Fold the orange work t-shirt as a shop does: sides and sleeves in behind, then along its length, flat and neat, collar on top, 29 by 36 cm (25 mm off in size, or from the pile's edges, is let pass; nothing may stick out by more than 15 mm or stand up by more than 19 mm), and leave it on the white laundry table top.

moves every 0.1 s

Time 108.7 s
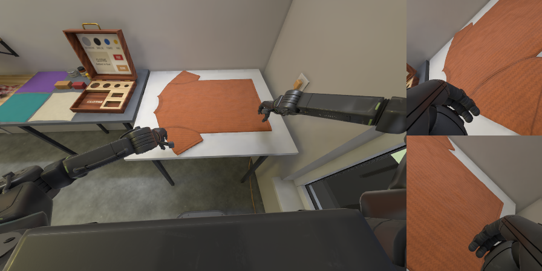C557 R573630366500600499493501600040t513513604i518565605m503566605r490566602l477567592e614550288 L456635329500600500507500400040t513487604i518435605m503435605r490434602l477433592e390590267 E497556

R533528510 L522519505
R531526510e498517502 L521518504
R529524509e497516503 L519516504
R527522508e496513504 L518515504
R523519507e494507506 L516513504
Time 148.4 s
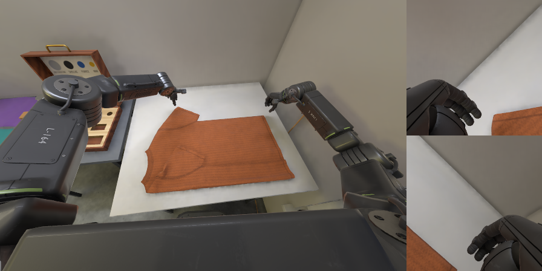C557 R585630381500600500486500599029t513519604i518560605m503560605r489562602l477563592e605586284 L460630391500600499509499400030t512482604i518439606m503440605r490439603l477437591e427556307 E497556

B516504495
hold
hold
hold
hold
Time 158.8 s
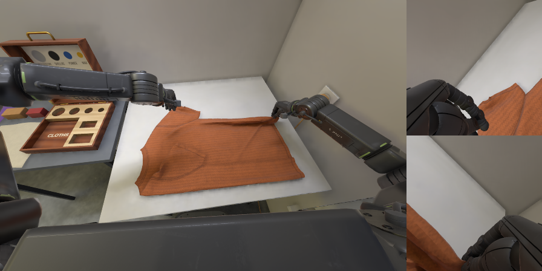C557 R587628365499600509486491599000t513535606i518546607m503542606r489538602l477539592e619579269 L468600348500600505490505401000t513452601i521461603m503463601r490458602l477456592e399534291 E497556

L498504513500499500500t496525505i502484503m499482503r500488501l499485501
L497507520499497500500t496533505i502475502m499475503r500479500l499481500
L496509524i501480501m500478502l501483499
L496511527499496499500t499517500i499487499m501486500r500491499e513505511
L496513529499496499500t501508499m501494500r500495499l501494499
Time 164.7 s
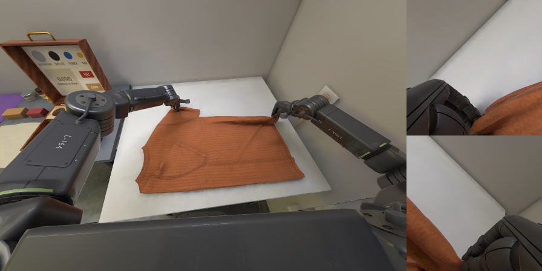C557 R587628366499600509486491599000t513535606i518546607m503542606r489538602l477539592e619579269 L463642390500600500510500400006t512472605i518453606m503453605r489455603l477454592e430565308 E497556

Li500507500m500505500r500506500l500505500
Lt500494500i500507499m500505500r500506500l500505500
Lt500494500i500507498m500506500
Lt500495499i500506498m500506499
Lt501491498i499506498m500503499l500501500
L499502498t502483494i498510496m501505497
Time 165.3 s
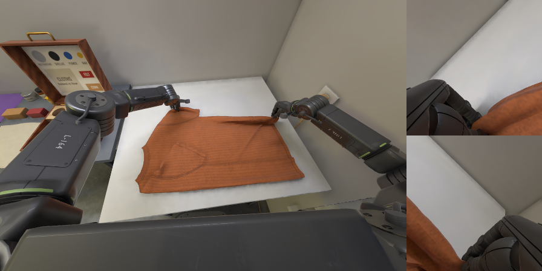C557 R587628365499600509486491599000t513535606i518546607m503542606r489538602l477539592e619579269 L463642390500600500510500400000t512470606i518457606m503458606r489462603l477460592e430565308 E497556

Lt502477491i498514494m501506496
Lt503476490
hold
L499502499
hold
L499503498
hold
L499502498
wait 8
L499503499
hold
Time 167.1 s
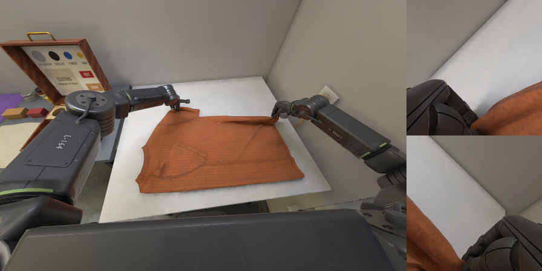C557 R587628365499600509486491599000t513535606i518546607m503542606r489538602l477539592e619579269 L463642390500600500510500400000t511469605i515456606m503458606r489462603l476460592e430565308 E497556

hold
L499502498
hold
hold
hold
L498495498500501500500
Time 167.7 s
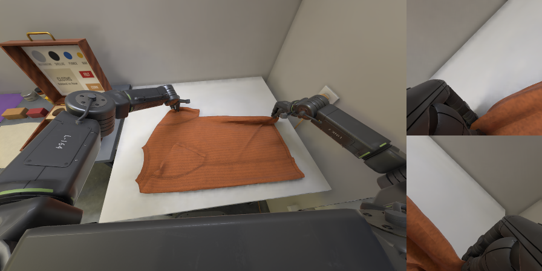C557 R587628366499600509486491599000t513535606i518546607m503542606r489538602l477539592e619579269 L463642390500600500510500400000t511469605i515456606m503458606r489462603l476460592e430565308 E497556

L497488497499502500500
L497480496498502500500
L497474494497502500500
L497471491497503500500
L497468489497503500500
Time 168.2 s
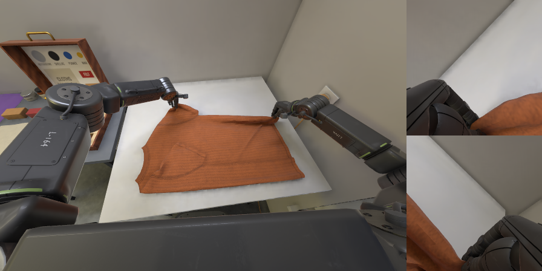C557 R587628365499600509486491599000t513535606i518546607m503542606r489538602l477539592e619579269 L462634388500600497507497400000t511469605i515456606m503458606r489462603l477460592e425560307 E497556

L497467486497503499500
L497466483497503500500e482475495
L498465480497504500500
L498466477498504500500
L499467474499504500500
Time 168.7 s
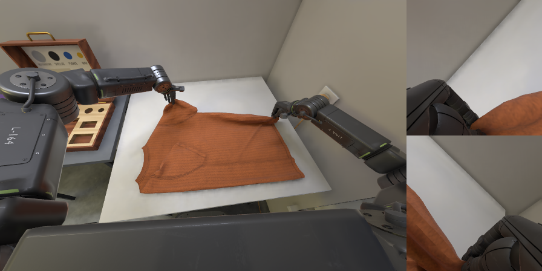C557 R587628365499600509486491599000t513535606i518546607m503542606r489538602l477539592e619579269 L462620381500600494502494400000t511469605i515456606m503458606r489462603l477460592e417550304 E497556

L500469471500504499500
L501472468500504500500
L502475467501504500500e480482487
L503478466502504500500e482483487
L504481465503503499500e481487486
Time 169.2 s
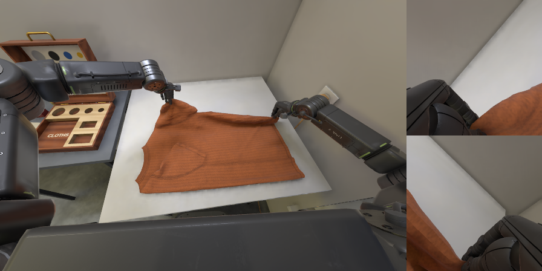C557 R587628365499600509486491599000t513535606i518546607m503542606r489538602l477539592e619579269 L463607367499600496495496400000t511469605i515456606m503458606r489462603l477460592e407541299 E497556

L504485465504503499500e482490486
L504488466505503499500e485493488
L503492468504503500500
L503494470504503500500
L502497474503503499500
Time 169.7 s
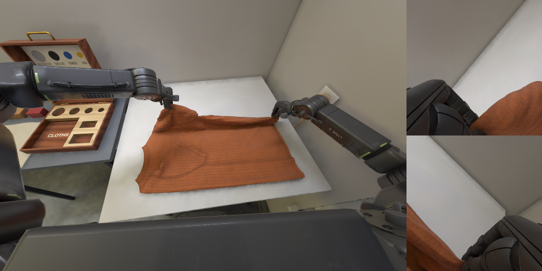C557 R587628365499600509486491599000t513535606i518546607m503542606r489538602l477539592e619579269 L465603355500600502492502400000t511469605i515456606m503458606r489462603l477460592e400538293 E497556

L502498478503502499500
L501499485
hold
hold
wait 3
R500499500 L499499500
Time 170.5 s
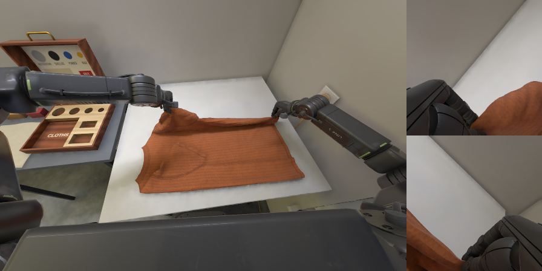C557 R587628365499600509486491599000t513535606i518546607m503542606r489538602l477539592e619579269 L465603350500600505490505401000t511469605i515456606m503458606r489462603l477460592e397538291 E497556

R500499501 L499499501 B498500500
R500499503 L500499503 B496500500
R499499505 L500499505 B494500500
R499499507 L500499507 B492501500
R499499510 L499500510 B490501500
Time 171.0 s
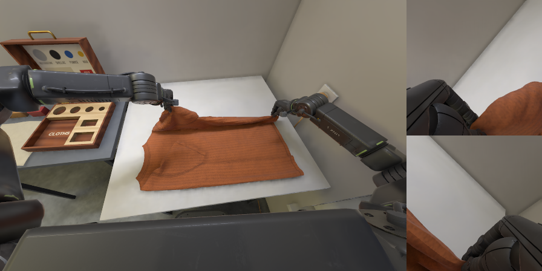C557 R587628368499600509486491599000t513535606i518546607m503542606r489538602l477539592e618580271 L466603352500600505490505401000t511469605i515456606m503458606r489462603l477460592e398538292 E497556

R499499512 L499500512 B489501500
R500498513 L499499514 B488500500
R500499515 L500499515e508498506 B486500500
R500499516501501500500 L500499516 B485501501
R500499517 L500499517 B484501501
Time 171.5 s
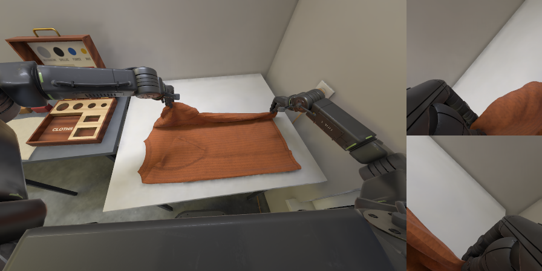C557 R587628374499600509486491599000t513535606i518546607m503542606r489538602l477539592e614582276 L465603359500600504490504401000t511469605i515456606m503458606r489462603l477460592e400538294 E497556

R499499518 L499499518 B484501500
R499499519 L499499519 B484501500
R500499519 L500499519501501500500 B484501500
R500498519 L499500519 B484501500
R500499517 L500500518 B484501500
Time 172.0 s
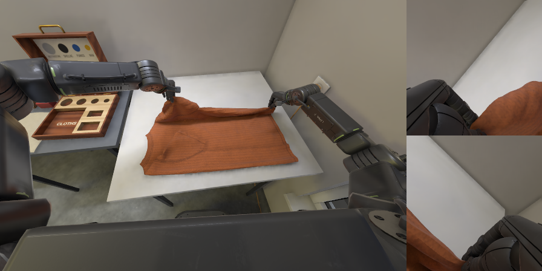C557 R587628383499600509486490599000t513535606i518546607m503542606r489538602l477539592e609584283 L466603367500600505489505401000t511469605i515456606m503458606r489462603l477460592e404539297 E497556

R499499517 L499499517 B484501500
R499499516e488496518 L500499516 B485500500
R499499515e492489518 L500499515 B487500501
R500498514e494484517 L500499514e511500506 B489501501
R500499512e496483515 L500499513 B490501500
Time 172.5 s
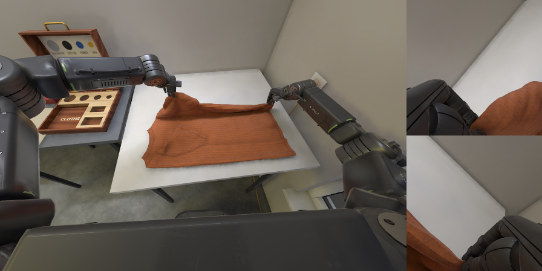C557 R587628390499600509486490599000t513535606i518546607m503542606r489538602l477539592e605581290 L466603374500600505489505401000t511469605i515456606m503458606r489462603l477460592e408540300 E497556

R499498510e496484513 L499499511 B491501500
R500498507e496486512 L499499507 B493500500
R500498505e496489510 L499499505 B495500500
R500499503e497492507 B497500500
L500500502
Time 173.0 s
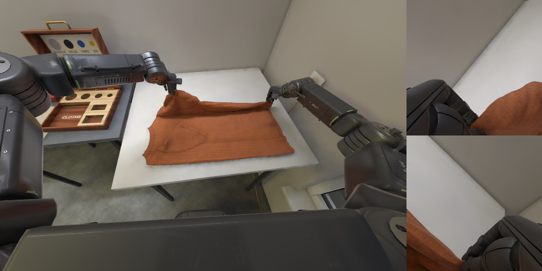C557 R587628393499600510486490599000t513535606i518546607m503542606r489538602l477539592e604575293 L466603378500600505489505401000t511469605i515456606m503458606r489462603l477460592e410540300 E497556

hold
hold
L499499498
hold
hold
hold
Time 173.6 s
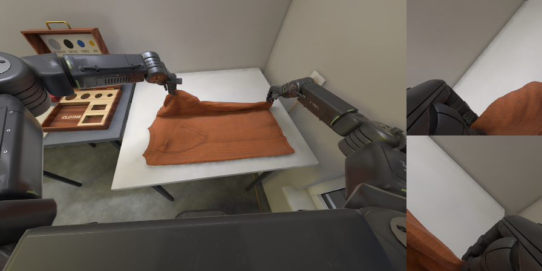C557 R587628393499600510486490599000t513535606i518546607m503542606r489538602l477539592e604574293 L466603378500600505489505401000t511469605i515456606m503458606r489462603l477460592e410540300 E497556

R499499497501500500500 L500499494501500500500
R500498495502499500500 L501499488503499499500
R501499493504499500500 L502500482504499499500
R501499492505500500500 L503501478505499499500
R501500491505500501500 L503504475505499500500
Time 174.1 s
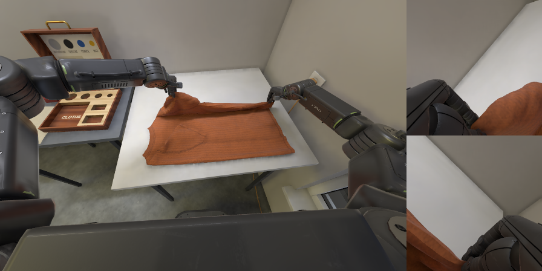C557 R588628392499599513486487598000t513535606i518546607m503542606r489538602l477539592e606575291 L466603373501600509490509401000t511469605i515456606m503458606r489462603l477460592e407540298 E497556

R500500491505500501500 L504506473505499499500
R500502490505500501500 L503509472506499499500
R500502490506500501500 L504512471506500499500e491508495
R501503489506500501500 L504515470507500499500
R501504489507500501500 L505518470507499499500
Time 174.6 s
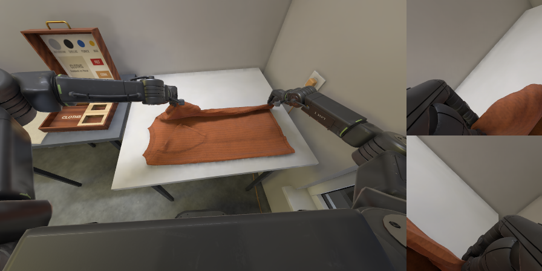C557 R588629388497598521486479597000t513535606i518546607m503542606r489538602l477539592e611576285 L469607362502598518491518402000t511469605i515456606m503458606r489462603l477460592e402543296 E497556

R501505489507500501500 L504521471507499499500
R500506490507500501500 L504523473507499499500
R500506490507500501500 L504525474508499499500
R499507490506500501500 L504527476508499499500e500525500
R500507491506500501500 L503529479507499499500e503524501
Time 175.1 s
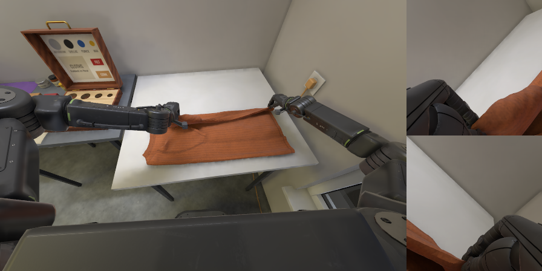C557 R589632385496595531487469594000t513536606i518546607m503542606r489538602l477539592e614578280 L471617351502596529493529405000t511469605i515456606m503458606r489462603l477460592e400553295 E497556

R500508492506500501500 L503529481507499500500
R500508493506500501500 L503529484507499500500
R500508493506499500500 L502529486507500500500
R500507494505500500500 L502527489506500499500
R500507495505500500500 L501525491505499499500
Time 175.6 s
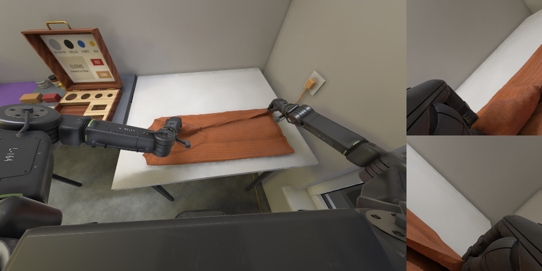C557 R589636383495592539487461591000t513536606i518546607m503542606r489538602l477539592e614582275 L472630345502592539494539408000t511469605i515456606m503458606r489462603l477460592e402565295 E497556

R499506496504500501500 L501522494505499499500e507518501
R500505497504500501500 L500519495
L500512497503500500500
hold
hold
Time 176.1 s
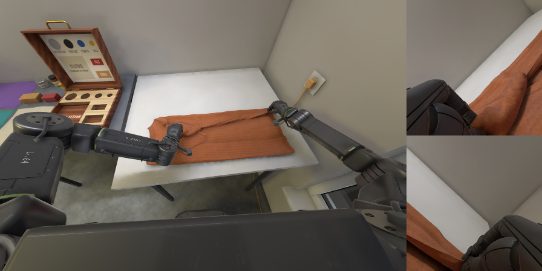C557 R589637382494590543487456589000t513536606i518546607m503542606r489538602l477539592e613585273 L473637344503590543495544410000t511469605i515456606m503458606r489462603l477460592e404570295 E497556

hold
R499500498499500499500i496472485m502487492 L500499499499500500500
R499500497498500499500t504534481i497481491m501493495r500505501l499504500 L500499498498500500500t503485494i502509496m500501498r499494500l499495501
R499500496497500499500t501509495i499501499m501509499r499512501l498515501 L501499498497500500500t502501498i503495500m500489500r499486501l497486502
R499500496497500499500t499482500i499514500m501518500r499520500l500524500 L501500497496500500500t501514500i502483500m500484500r499476501l499479501
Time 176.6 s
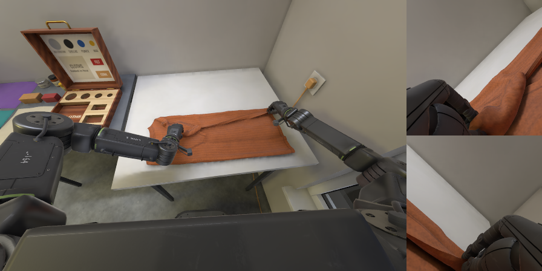C557 R589638381494591541487459590000t513537605i519549607m503547605r489546603l475548593e614585274 L473637343502591541495541409003t512469604i517454606m503452605r488453603l474451593e404570295 E497556

R500500496496500499500t499476499i498517499r500518500 L501500497496500500500t501517500i501480500m501481500r500480500l501480499
R500499496496500499500t500474499i498517498m501515500r501511499 L501500496496500500500t500515500i501484499m501487500r501489499
R500498495495500499500t500488499i499508498m500507499r501508499l501505499 L501499496495500500500i500494499m500494499r501495499
R499498495495500499500t500498500i500501500 L500499496494500500500t500502500m500499500l501498500
R499497496491500499500 L500497498490500501500l501499500
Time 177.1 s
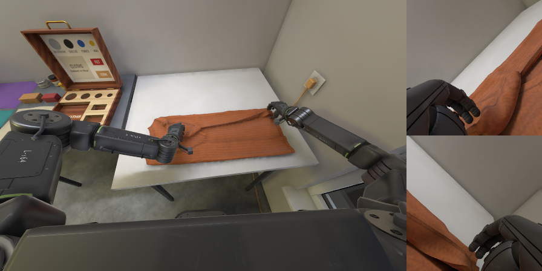C557 R589638380496594535486465593037t513514604i517564605m503564605r489563602l477565592e615582274 L473637342502594534495534406036t513485604i517437605m503437605r489437603l476435592e404569295 E497556

R499495498488500499500 L500496499485500501500
R500492498485500498500i500499500 L500494500482500501500e504478507
R499490498485500498500 L500493499482500501500
R499489498486500498500 L500491499484500501500
R499490498489500499500 L500492499487500501500
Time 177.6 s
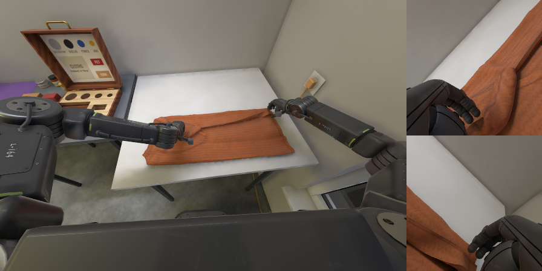C557 R589635378498599515486485598036t513515605i518563606m503564605r489564602l477565592e615575279 L474635341501599510494511401036t513485605i517437605m503437605r489436602l477434592e405561297 E497556

R499493498493500499500 L500494499491500501500
hold
hold
hold
L499499499
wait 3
L499500500
hold
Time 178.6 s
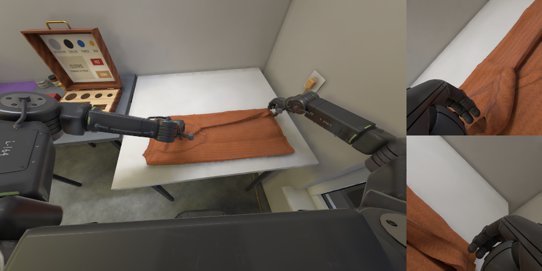C557 R589634378499599510486490598036t513515605i518563606m503564605r489564602l477565592e614574281 L474634341500600505494505400036t513485605i517437605m503437605r489436602l477434592e405558298 E497556

hold
hold
R497499501498501500500t500497500i500503500m500502501r500502500l500503500 L500499502499501500500t500502500i500498500m500497500r500498500l500498500
R495499503496503500500t500492500i500509500m500508501r500508500l500509500 L500499506498501500500t500508500i500492500m500492500r500492500l500492500
R493499505494504500500t500488500i500512500m500511500r500512500l500511499 L500499510496501500500t500512500i500488501m500488500r500488500l500489499
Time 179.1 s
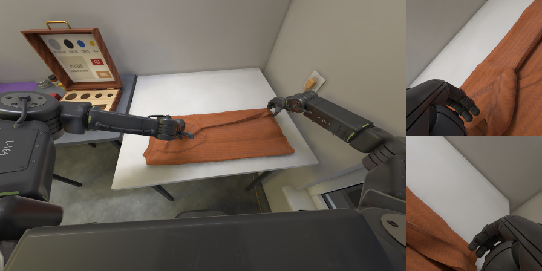C557 R589634379499600508488492599045t513511605i518568606m503568606r489569602l476571592e613574282 L474634342500600503494503400045t513489605i517432605m503432605r489432603l477429592e406558298 E497556

R492499505494505500500m500509500l500508499 L500499511495502500500i500490500
R492498506493506499500 L501499511494502500500
R492499505492507499500m500502500 L501498511494503500500
R492499504491508499500 L501499510494502501500l500499500
R492499502491507500500 L500499508493502501500
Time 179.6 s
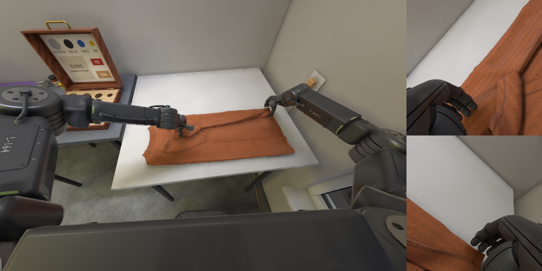C557 R586634381500600496497504600060t513503605i518575606m503576605r489576602l476577591e609575288 L474634347499600494490494401060t513497605i517424605m503425605r489424603l477423591e408556300 E497556

R493500501492506500500 L500501504494502500500e508492505
R494502500493505500500e489498513 L500502502495501500500e506495504
R495504499494504500500 L500505500495501500500
R496505499494503500500 L499507500496500501500
R497507499495503500500 L498508500496500500500
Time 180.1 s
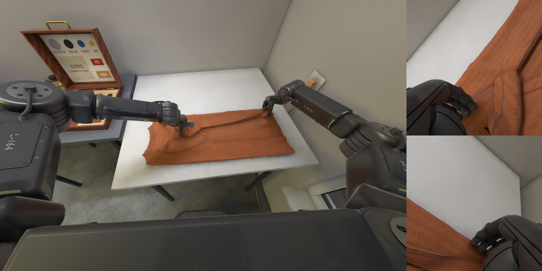C557 R584636381499599485504515599060t513503605i518575606m503576605r489576602l476577591e605575293 L474636348499599486489486402060t513497605i517424605m503425605r489424603l477423591e411554301 E497556

R498506499496502500500 L499507499497500500500
R498503497 L500504496
R499501494 L501502493
R500500492 L501500489
R501500491 L502499488
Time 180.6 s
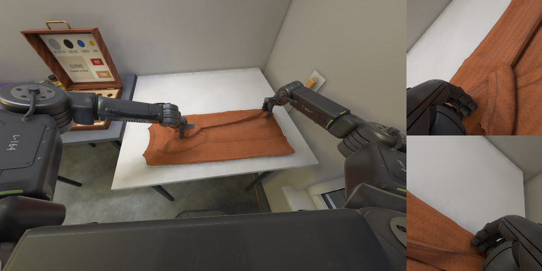C557 R583638379499599483505517598060t513503605i518575606m503576605r489576602l476577591e604575293 L475638346499599484489484402060t513497605i517424605m503425605r489424603l477423591e411556301 E497556

R500500490 L502499486
R500500489 L502499485
R500500488 L502500484
R500499487 L503500483
R501499487 L504500481
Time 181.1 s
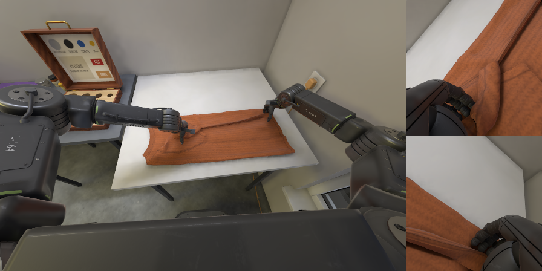C557 R584638375499599483505517598060t513503605i518575606m503576605r489576602l476577591e607575290 L476637339499599484489484402060t513497605i517424605m503425605r489424603l477423591e410556301 E497556

R501499486 L504500480e500500500
R501499486 L504499480e500500500
R501499485 L503499480e500499500
R500499485 L504499480
R500499485 L503500479
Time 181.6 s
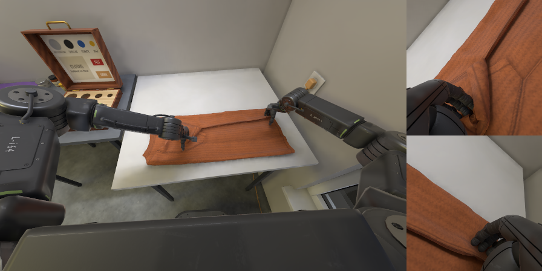C557 R584638369499599483505517598060t513503605i518575606m503576605r489576602l476577591e611574285 L478638331499599484489484402060t513497605i517424605m503425605r489424603l477423591e409557300 E497556

R500499485 L504500479
R501499486 L503500479
R500499486 L504499480
R500498486 L504498480
R500498486 L504498481
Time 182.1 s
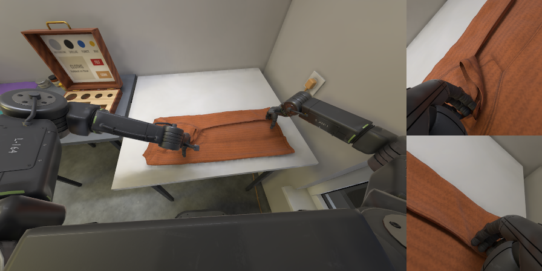C557 R585638364499599483505517598060t513503605i518575606m503576605r489576602l476577591e614573281 L480638324499599484489484402060t513497605i517424605m503425605r489424603l477423591e409558300 E497556

R501497487 L503498482e504499502
R500498488 L503498483e503499502
R500498488 L502498484
R500498489 L502498485
R500497490 L502498486
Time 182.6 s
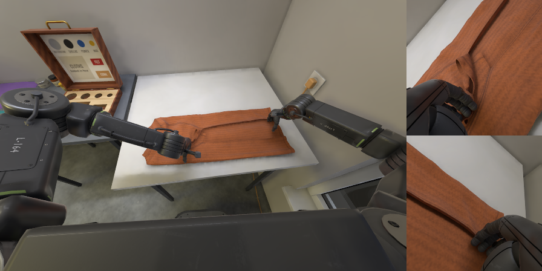C557 R585637359499599483505517598060t513503605i518575606m503576605r489576602l476577591e617571278 L482636316499599484489484402060t513497605i517424605m503425605r489424603l477423591e410558301 E497556

R500497491 L502498487
R500497493 L502498489
R500498495
L500499496
hold
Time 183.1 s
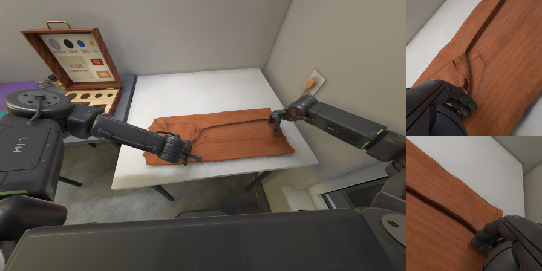C557 R586637357499599483505517598060t513503605i518575606m503576605r489576602l476577591e619570276 L482636313499599484489484402060t513497605i517424605m503425605r489424603l477423591e410559301 E497556

hold
hold
R499496499 L498494502
R499492498501500499500 L498488505
R498488498502501499500 L497483508500500501500
R498486497503501499500 L496482511
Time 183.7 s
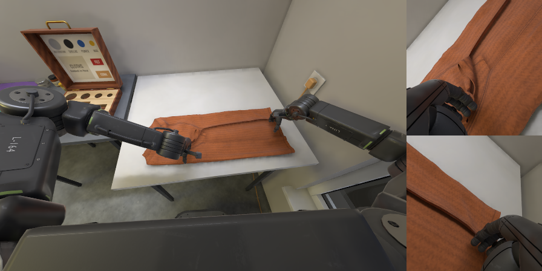C557 R586635356499599484506516599060t513503605i518575606m503576605r489576602l476577591e619569275 L482633315498599483489483402060t513497605i517424605m503425605r489424603l477423591e409557301 E497556

R498484498503500500500 L495485515
R499483497503500500500 L495490519e498489499
R499483497503500500500 L494495524e498491499
R498484497 L494497528500499500500e500494500
R498486498502500500500 L494498532e502495501
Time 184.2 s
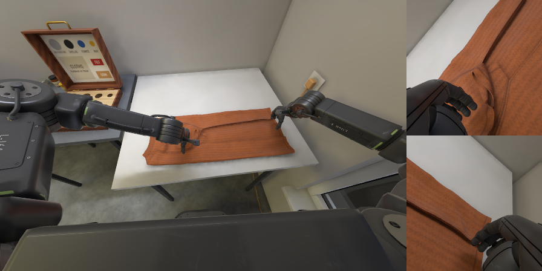C557 R585628356499599488506512599060t513503605i518575606m503576605r489576602l476577591e621567273 L480629325498599483490483402060t513497605i517424605m503425605r489424603l477423591e408553300 E497556

R499489498502500499500 L495498534
L496498534
R499496499 L497499531
L499501527
L500505523
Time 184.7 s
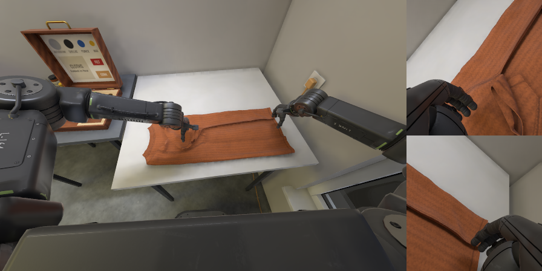C557 R585626356500599490506510599060t513503605i518575606m503576605r489576602l476577591e621566272 L479629339498598483490483402060t513497605i517424605m503425605r489424603l477423591e410552301 E497556

L501511518
L501515515
L502517511e511510505
L502516508e509508504
L504512503e509505504
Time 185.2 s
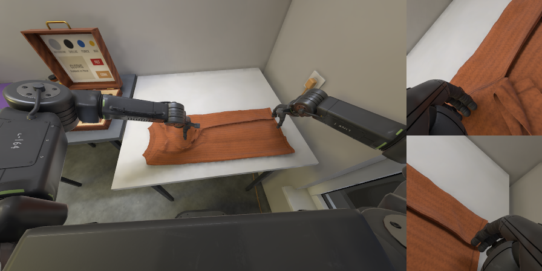C557 R585626356500599490506510599060t513503605i518575606m503576605r489576602l476577591e621566272 L479635345498598483490483402060t513497605i517424605m503425605r489424603l477423591e414555303 E497556

L507506499e507504503
L510502495
L512500493
L514500492
L515501491
